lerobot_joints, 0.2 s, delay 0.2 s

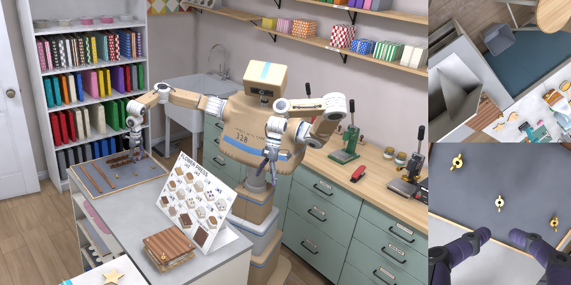R joints 123 72 -130 83 -82 11 -84, 330 -569 975, 0 0 -100, -100 -4 0, 19, tips 0 -18 146, 0 18 146. L joints 147 22 -116 113 -71 22 37, 419 205 1193, 42 7 -91, 68 63 36, 126, tips 0 101 127, 0 -100 130. Torso joints 548. Base. Camera 1596 642 2031, -76 -44 -48, -53 85 5
{"right_j1.pos": 122.7, "right_j2.pos": 71.8, "right_j3.pos": -130.3, "right_j4.pos": 82.7, "right_j5.pos": -81.7, "right_j6.pos": 10.7, "right_j7.pos": -84.3, "right_grip.pos": 15, "right_thumb_x.pos": 0.0, "right_thumb_y.pos": -18.1, "right_thumb_z.pos": 145.8, "right_index_x.pos": 0.0, "right_index_y.pos": 17.9, "right_index_z.pos": 146.3, "left_j1.pos": 147.3, "left_j2.pos": 21.7, "left_j3.pos": -116.0, "left_j4.pos": 113.1, "left_j5.pos": -70.8, "left_j6.pos": 21.9, "left_j7.pos": 36.9, "left_grip.pos": 100, "left_thumb_x.pos": 0.0, "left_thumb_y.pos": 101.1, "left_thumb_z.pos": 127.0, "left_index_x.pos": 0.0, "left_index_y.pos": -99.9, "left_index_z.pos": 130.2, "t1.pos": 547.8, "forward.pos": 0.0, "left.pos": 0.0, "turn_left.pos": 0.0}

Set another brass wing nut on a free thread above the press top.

{"right_j1.pos": 116.0, "right_j2.pos": 72.0, "right_j3.pos": -130.7, "right_j4.pos": 82.4, "right_j5.pos": -74.4, "right_j6.pos": 9.6, "right_j7.pos": -84.0, "right_grip.pos": 15, "right_thumb_x.pos": 0.0, "right_thumb_y.pos": -18.1, "right_thumb_z.pos": 145.7, "right_index_x.pos": 0.0, "right_index_y.pos": 18.0, "right_index_z.pos": 146.2, "left_j1.pos": 147.3, "left_j2.pos": 21.7, "left_j3.pos": -116.0, "left_j4.pos": 113.1, "left_j5.pos": -70.8, "left_j6.pos": 21.9, "left_j7.pos": 36.9, "left_grip.pos": 100, "left_thumb_x.pos": 0.0, "left_thumb_y.pos": 100.6, "left_thumb_z.pos": 126.4, "left_index_x.pos": 0.0, "left_index_y.pos": -101.9, "left_index_z.pos": 128.8, "t1.pos": 547.8, "forward.pos": 0.0, "left.pos": 0.0, "turn_left.pos": 0.0}
